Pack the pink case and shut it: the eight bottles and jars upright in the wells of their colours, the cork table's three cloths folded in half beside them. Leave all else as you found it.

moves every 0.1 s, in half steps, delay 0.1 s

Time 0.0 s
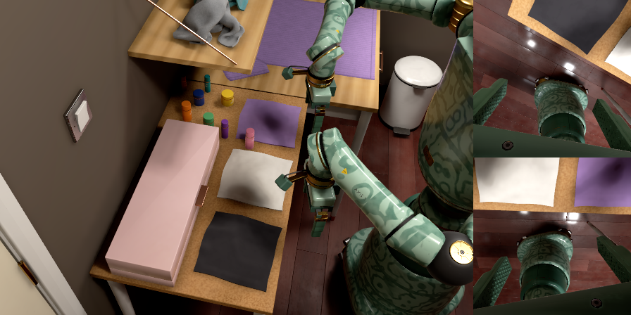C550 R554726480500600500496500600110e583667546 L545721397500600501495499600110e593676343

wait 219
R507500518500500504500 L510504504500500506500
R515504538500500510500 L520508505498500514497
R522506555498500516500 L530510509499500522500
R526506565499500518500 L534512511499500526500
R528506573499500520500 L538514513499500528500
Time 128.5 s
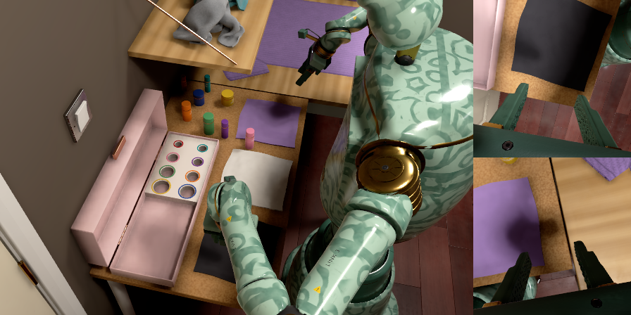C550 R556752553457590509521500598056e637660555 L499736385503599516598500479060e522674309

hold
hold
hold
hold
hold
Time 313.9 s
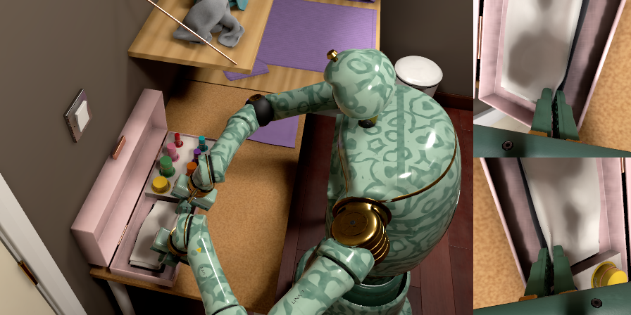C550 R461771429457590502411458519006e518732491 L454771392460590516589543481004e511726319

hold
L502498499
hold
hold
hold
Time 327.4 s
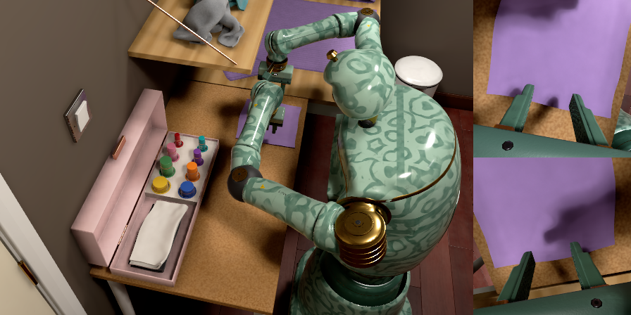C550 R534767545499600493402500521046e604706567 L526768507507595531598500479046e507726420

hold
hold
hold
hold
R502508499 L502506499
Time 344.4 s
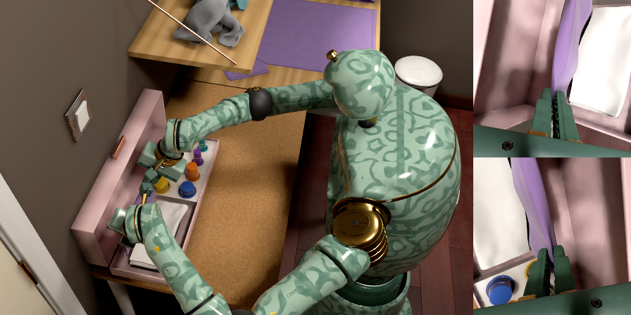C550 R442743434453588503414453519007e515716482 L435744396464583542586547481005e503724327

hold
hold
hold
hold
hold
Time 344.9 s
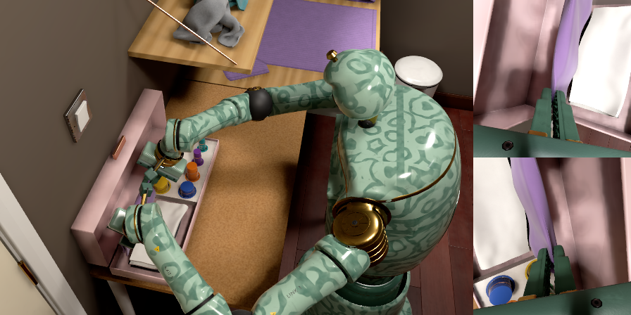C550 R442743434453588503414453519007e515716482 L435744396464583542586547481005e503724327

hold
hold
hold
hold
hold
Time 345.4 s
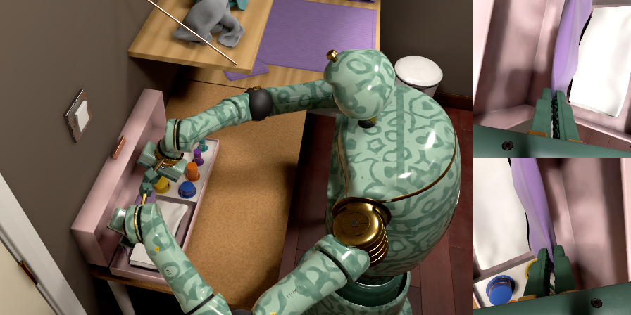C550 R442743434453588503414453519007e515716482 L435744396464583542586547481005e503724327

hold
hold
hold
hold
hold
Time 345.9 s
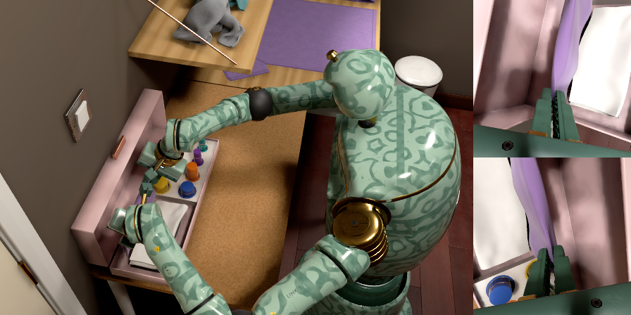C550 R442743434453588503414453519007e515716482 L435744396464583542586547481005e503724327

hold
hold
hold
hold
hold
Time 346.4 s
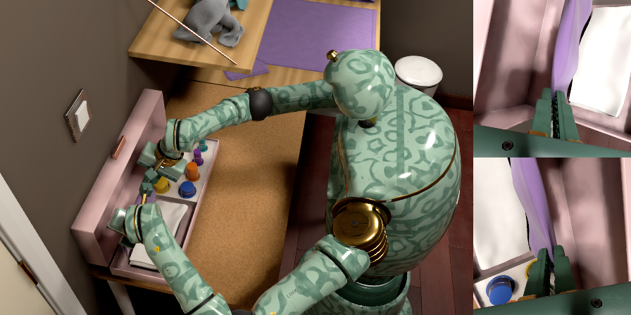C550 R442743434453588503414453519007e515716482 L435744396464583542586547481005e503724327

hold
hold
hold
hold
hold
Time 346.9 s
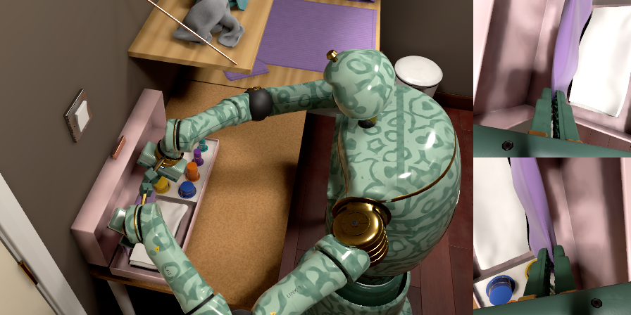C550 R442743434453588503414453519007e515716482 L435744396464583542586547481005e503724327

hold
hold
hold
hold
hold
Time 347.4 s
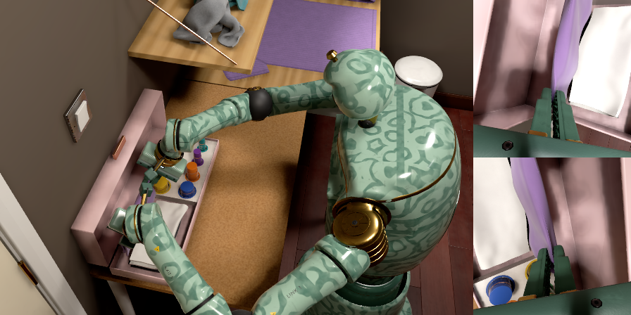C550 R442743434453588503414453519007e515716482 L435744396464583542586547481005e503724327

hold
hold
hold
hold
hold
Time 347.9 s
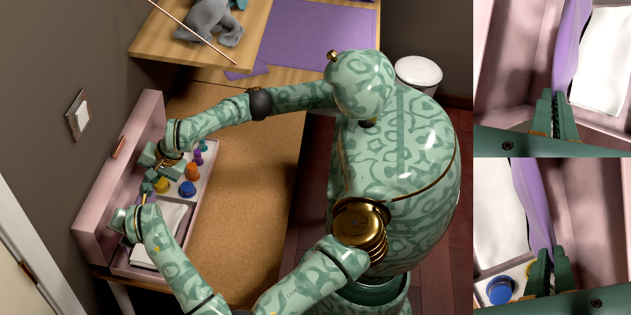C550 R442743434453588503414453519007e515716482 L435744396464583542586547481005e503724327

hold
hold
hold
hold
hold
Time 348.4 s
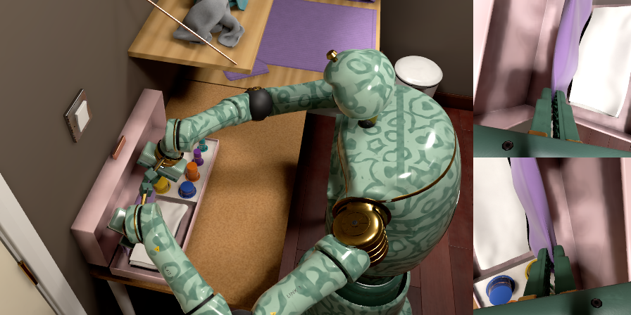C550 R442743434453588503414453519007e515716482 L435744396464583542586547481005e503724327

hold
hold
hold
hold
hold
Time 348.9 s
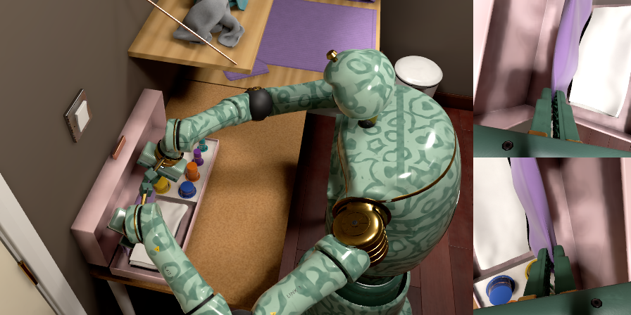C550 R442743434453588503414453519007e515716482 L435744396464583542586547481005e503724327

hold
hold
hold
hold
R502506499 L502504499
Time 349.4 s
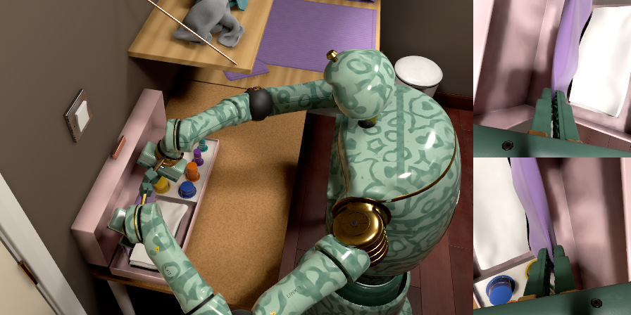C550 R442743434453588503414453519007e515716482 L435744396464583542586547481005e503724327

R502514499 L502512499498500501500
R502520499 L502520499
R501524497 L504526499
R510526497 L510528497
R518526497 L515526495501500502500
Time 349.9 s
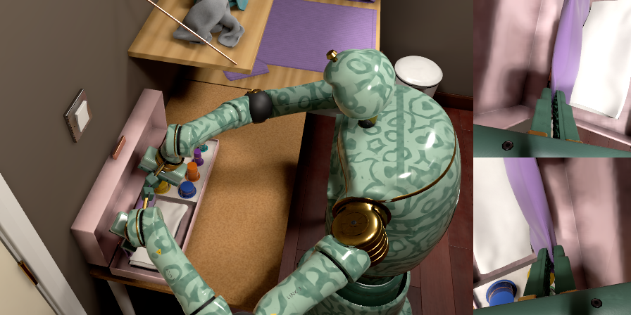C550 R442749433453588503414453519007e515720483 L435750396464584541586547481005e505726326

R522524495 L522524495
R524522495 L524522495
R524522495 L524522495
R524522497 L526522496
R524522497 L525522494
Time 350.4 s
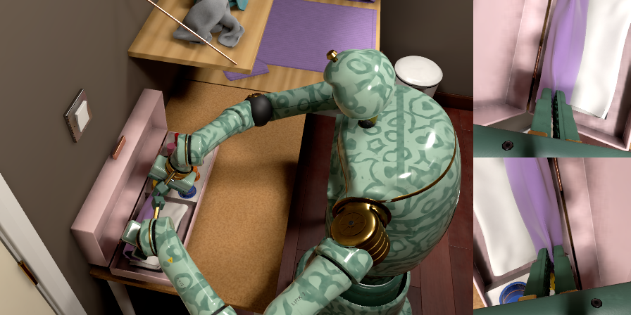C550 R447755432453588503414453519007e516725485 L440755395463583541586547481005e509728322

R524522495 L524522495
R525524494 L524522495
R526522496 L524522495
R526522496 L526522496
R524520495 L526522496
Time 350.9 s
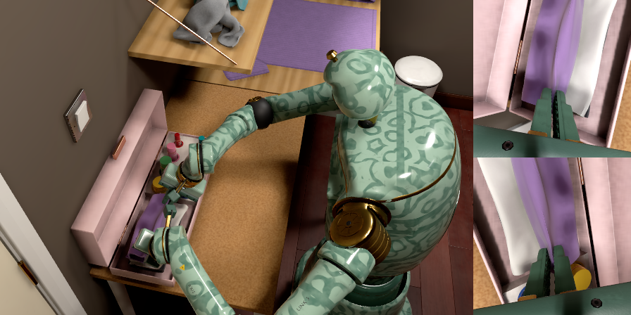C550 R454762431452588503414453519007e518730488 L447762393463583541586547481005e513730318

R525520494 L525520494
R525518494 L525518494
R524514497 L524514495
R522512497502500499500 L522512495
R518508497 L518508497
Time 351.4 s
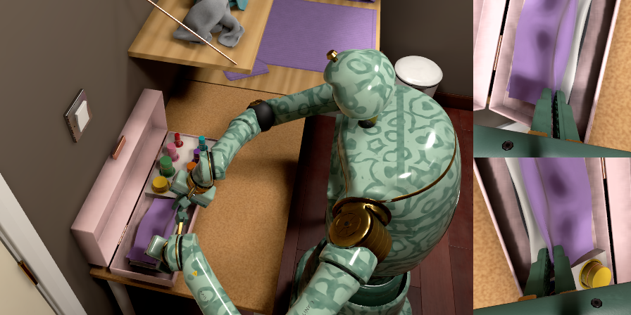C550 R460767429452588503414453519007e519735489 L453767392463583541586547481005e518730314

R513504496 L514504498
L508502500
hold
hold
R502500499
hold
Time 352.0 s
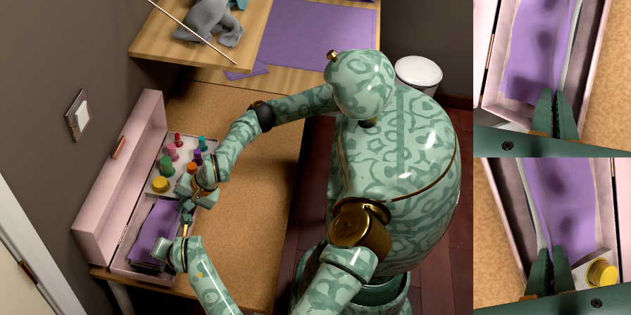C550 R462768429453588503414453518006e520736490 L455768392463583541586547481005e520730312

hold
hold
hold
hold
hold
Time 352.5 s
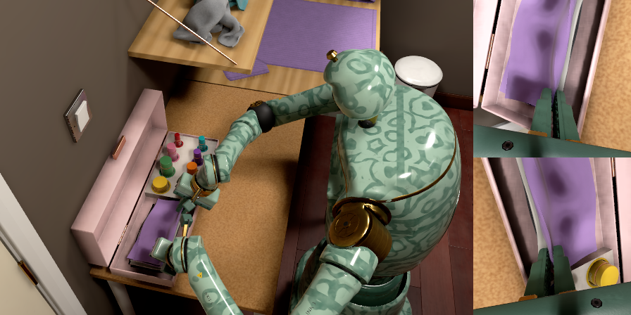C550 R462768429453588503414453518006e520736490 L455768392463583541586547481005e520730312

hold
hold
hold
hold
hold
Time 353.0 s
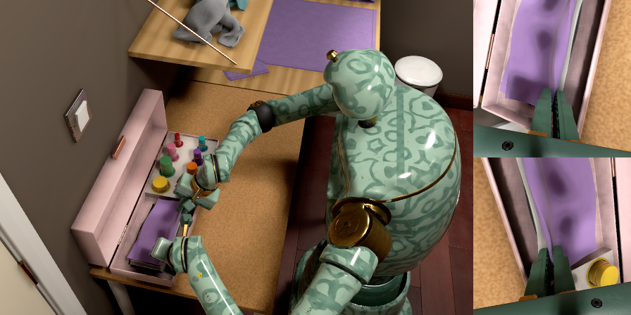C550 R462768429453588503414453518006e520736490 L455768392463583541586547481005e520730312

hold
hold
hold
hold
hold
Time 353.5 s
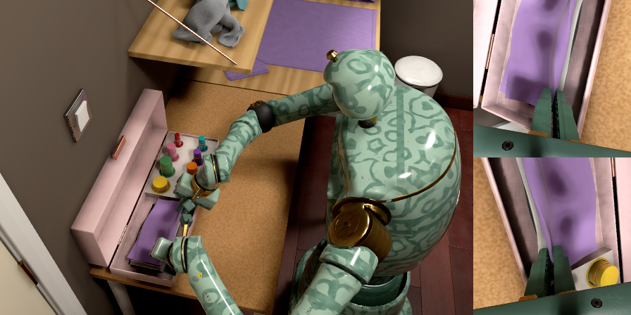C550 R462768429453588503414453518006e520736490 L455768392463583541586547481005e520730312

hold
hold
hold
hold
hold
hold
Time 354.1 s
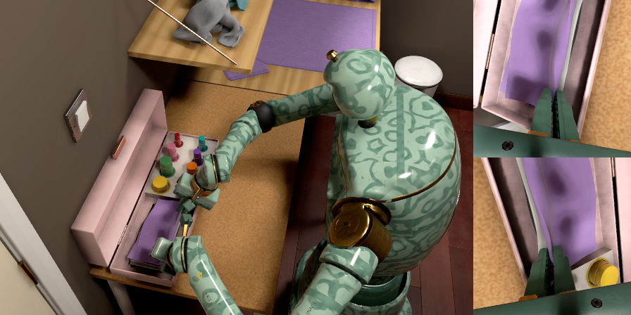C550 R462768429453588503414453518006e520736490 L455768392463583541586547481005e520730312

hold
hold
hold
hold
hold
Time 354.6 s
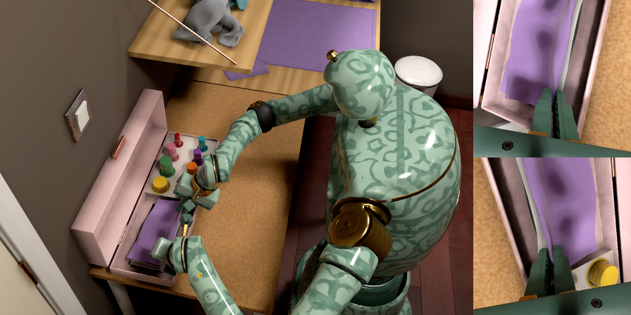C550 R462768429453588503414453518006e520736490 L455768392463583541586547481005e520730312

hold
hold
hold
hold
hold
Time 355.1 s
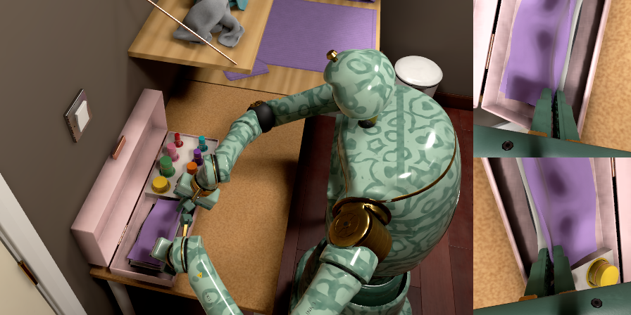C550 R462768429453588503414453518006e520736490 L455768392463583541586547481005e520730312

hold
hold
hold
hold
hold
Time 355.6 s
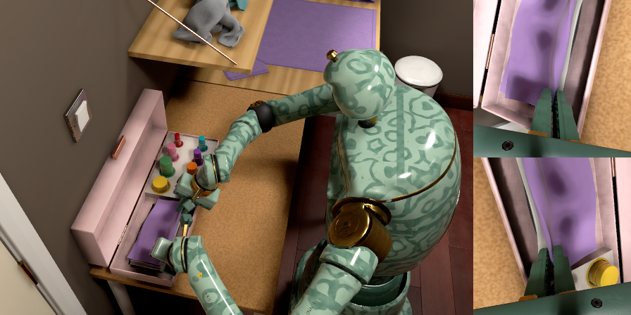C550 R462768429453588503414453518006e520736490 L455768392463583541586547481005e520730312

hold
hold
hold
hold
hold
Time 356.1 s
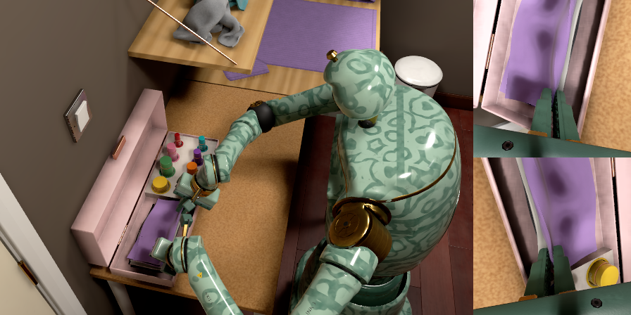C550 R462768429453588503414453518006e520736490 L455768392463583541586547481005e520730312

hold
hold
hold
hold
hold
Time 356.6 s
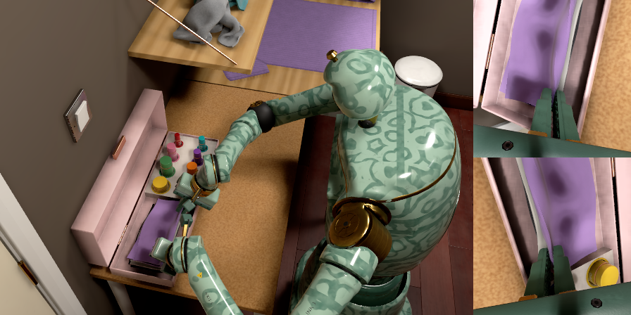C550 R462768429453588503414453518006e520736490 L455768392463583541586547481005e520730312

hold
hold
hold
hold
hold
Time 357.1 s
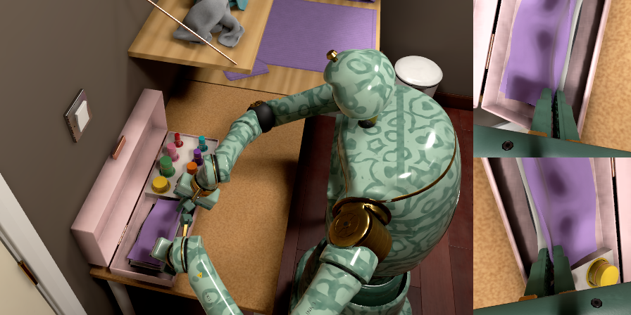C550 R462768429453588503414453518006e520736490 L455768392463583541586547481005e520730312

hold
hold
hold
hold
hold
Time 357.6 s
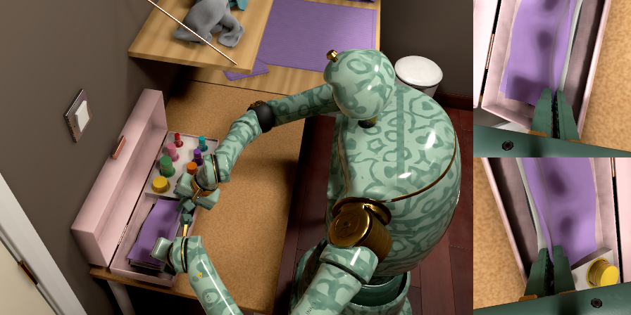C550 R462768429453588503414453518006e520736490 L455768392463583541586547481005e520730312

hold
hold
R501498502500500500512 L502498499500500500513
hold
hold
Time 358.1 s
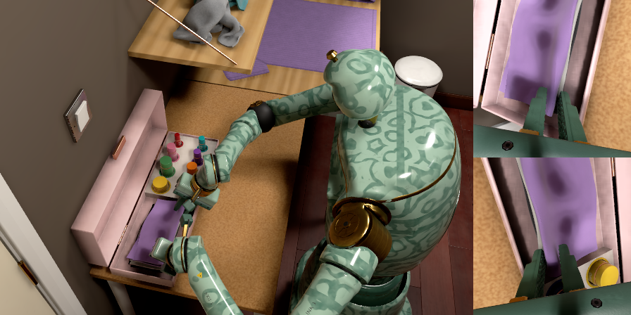C550 R462768429453588503414453518018e520736490 L455768392463583541586547481018e520730312

hold
hold
R504496499499500498500 L502496499501500497500
R506494500499500496500 L503492497500498494500
R510488499498500492500 L507484496499498490500
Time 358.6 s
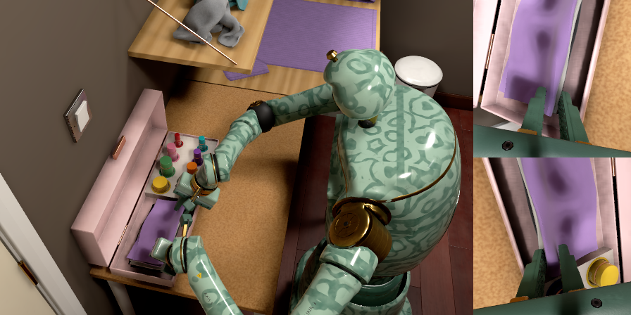C550 R463767429454589503413454518018e520736490 L456768391464584541587546481018e520730312

R515482500496500489500 L514480498498500488500
R524470497498500486500 L525470494496502489500
R536462493498500486500 L535462491496500487500
R539464492498500486500 L537464493498500486500
R538472494498500486508 L536472493498500486500
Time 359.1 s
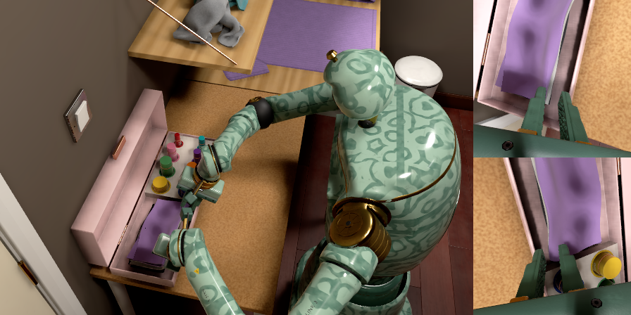C550 R469761428463593501409464520018e518732490 L462760390474588539591536481018e519726312

R545482505498500486500 L530480495498500488500
R559488521498500488517 L524484497497500490500
R569492533498500488500 L516490497498500492500
R573492538498500488508
R574494542498500486500
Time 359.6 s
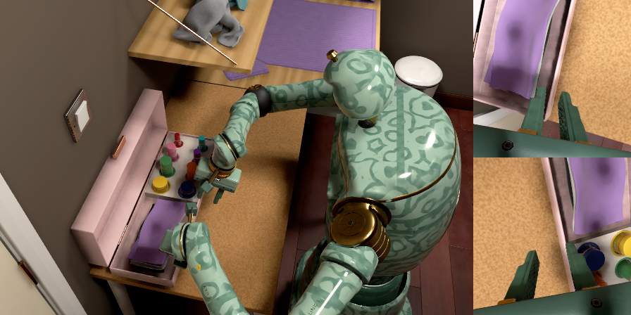C550 R483757432473596498406474520044e517727497 L468756389482591537594527480018e519722311

R571494547498500488507
R563496556498500488500e513488563
R555496562499500490505e519494567
R547498569500500492500e524498570 L501500502
R540500574500500494505
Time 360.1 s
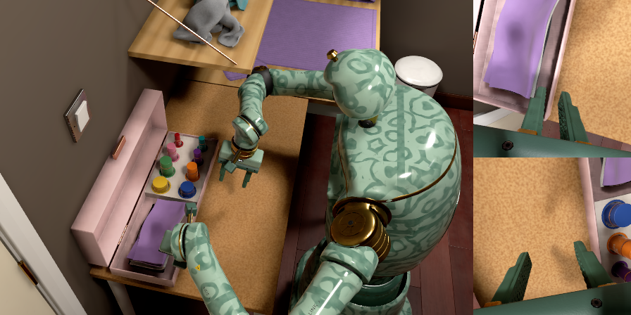C550 R500755446482598496404483521055e520723514 L467756388482591537594527480018e519722311

R534502575500500494500
R530502577500500494505
R531502578500500494500e545506572
R531502578500500494505e551510568
R530502577
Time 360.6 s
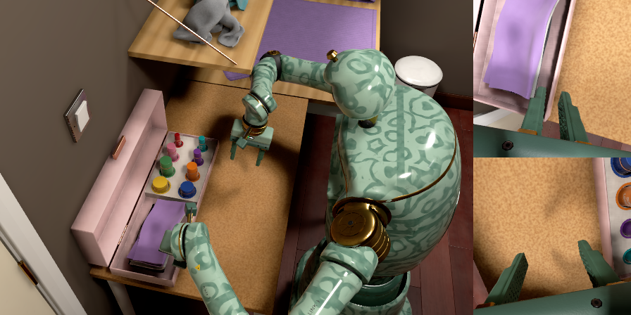C550 R509756466486599495403487520071e530724534 L467757389482591537594527480018e519722311

R530502577501500496505
R532504576
R529502575499502496503
R525502568499502496500e568504550
R522502558501500496500e557504537
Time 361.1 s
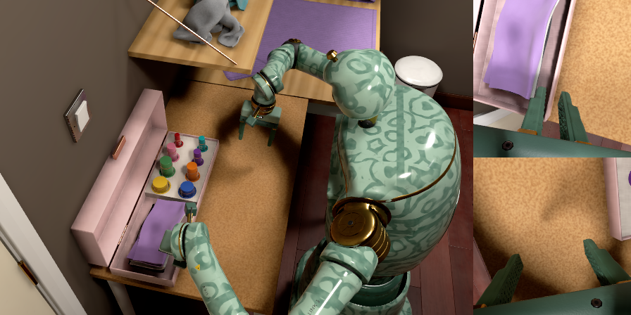C550 R516756486489599494403491521078e547725551 L467756389482591537594527480018e519722311

R519502547e546502528
R515500535501500497500
R508500520
hold
R501500502
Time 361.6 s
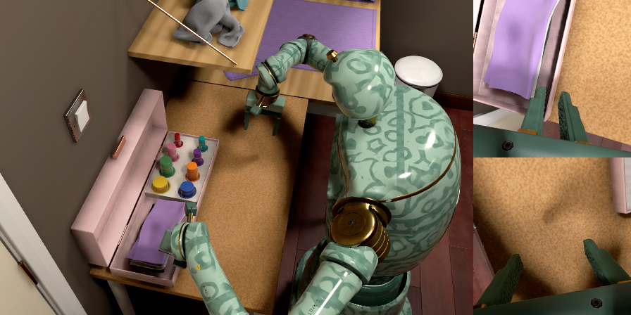C550 R520756495492599494402493521078e558725558 L467756389482591537594527480018e519722311

hold
hold
R502498499
hold
hold
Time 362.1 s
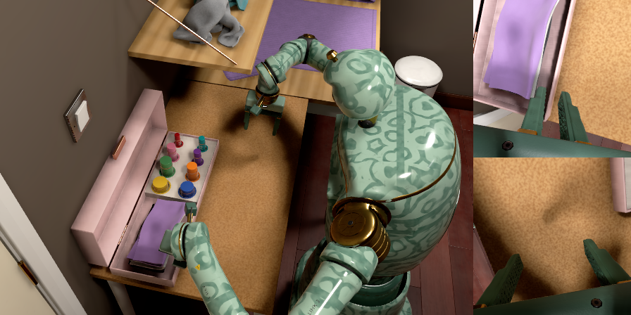C550 R520756496492599495402493521078e558725558 L467756389482591537594527480018e519722311

hold
hold
hold
hold
hold
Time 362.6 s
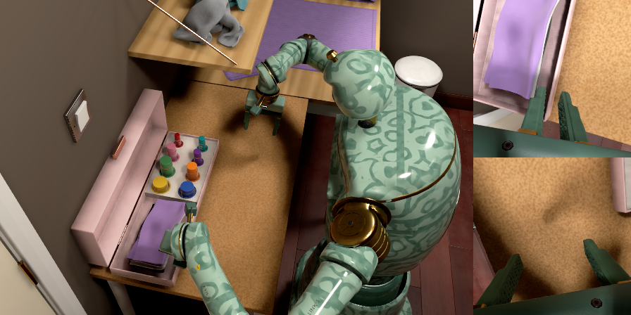C550 R520756496492599495402493521078e558725558 L467756389482591537594527480018e519722311

hold
hold
hold
hold
hold
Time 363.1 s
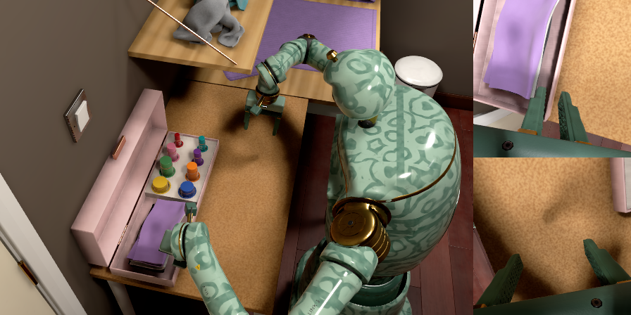C550 R520756496492599495402493521078e558725558 L467756389482591537594527480018e519722311

hold
hold
hold
hold
hold
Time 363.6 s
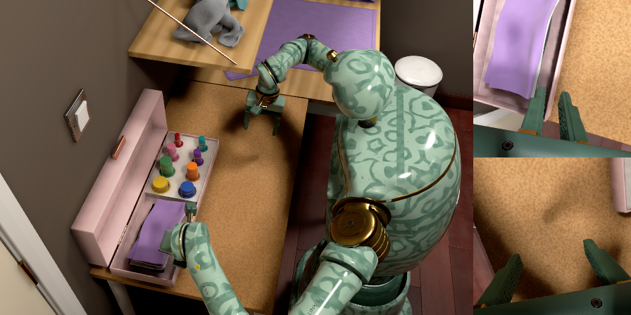C550 R520756496492599495402493521078e558725558 L467756389482591537594527480018e519722311

hold
hold
hold
hold
hold
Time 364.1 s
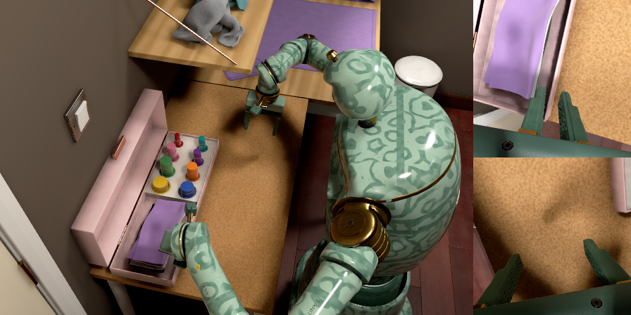C550 R520756496492599495402493521078e558725558 L467756389482591537594527480018e519722311

hold
hold
hold
hold
L488502502496500501500
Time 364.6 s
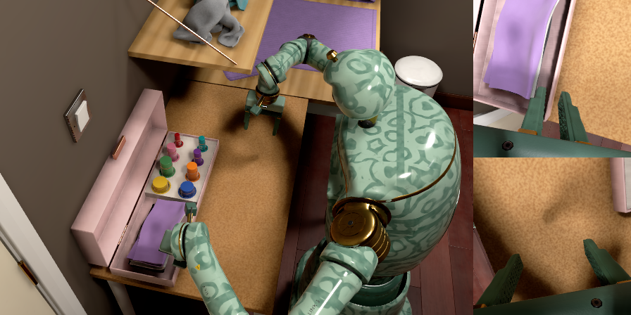C550 R520756496492599495402493521078e558725558 L467756389482591537594527480018e519722311

L475506506490498501500
L463510509485498500500
L455512510483496499500
L449514510481496500500
L447514510479494500500
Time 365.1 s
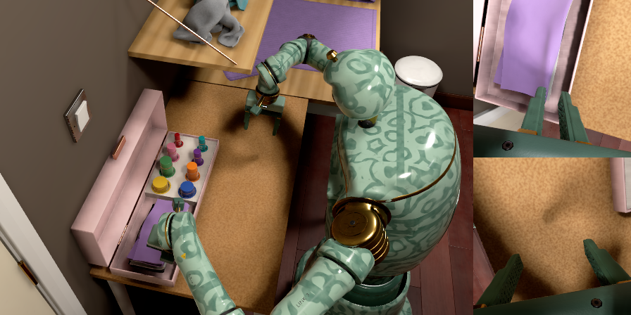C550 R520756496492600495402493521078e558725558 L458759391482595527595524479018e511724318

L447514512479494500500
L451516511484496501500
L461522508490498501500
L472526504494498502500
L482524503
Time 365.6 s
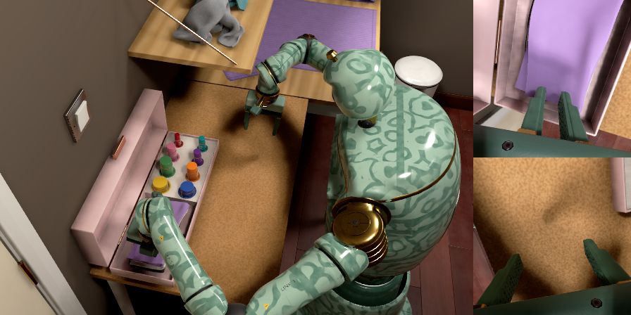C550 R520756496492600495402493521078e558725558 L446764393482598512596521479018e501725331

L488520502
L492514502
L496510501
L496504501
L494500500
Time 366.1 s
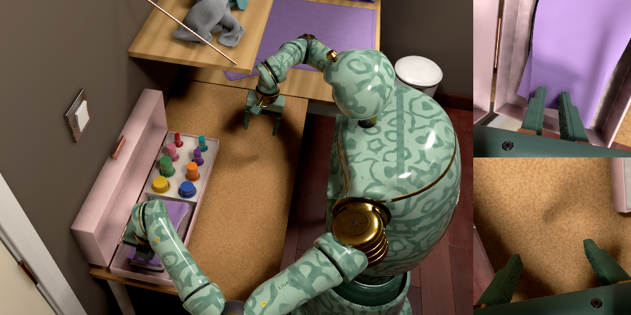C550 R520756496492599495402493521078e558725558 L443769394481597512596521479018e500728334

L490498501
L489498504
L487498504
L486498502
L490498501
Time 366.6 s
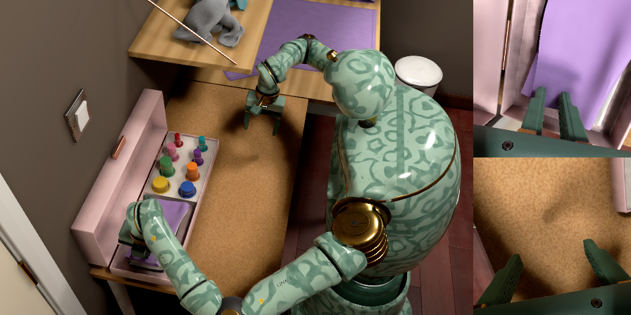C550 R520756496492600495402493521078e558725558 L440769395481597512596521479018e499728336

L492498502
hold
hold
hold
hold
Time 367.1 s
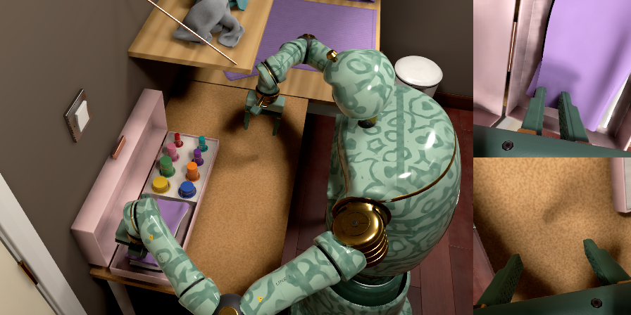C550 R520756496492599495402493521078e558725558 L438769395481597512596521479018e498728337

L500500500
hold
hold
hold
hold
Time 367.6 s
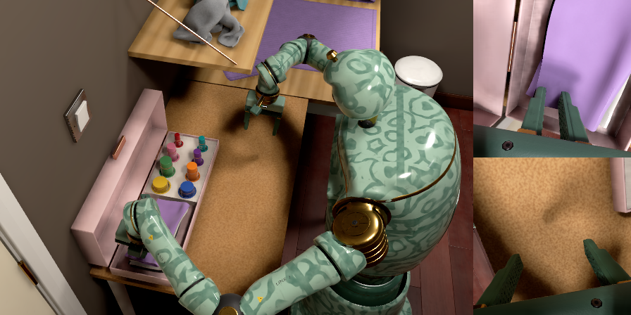C550 R520756496492599495402493521078e558725558 L438769395481597512596521479018e498728337

hold
hold
hold
hold
hold
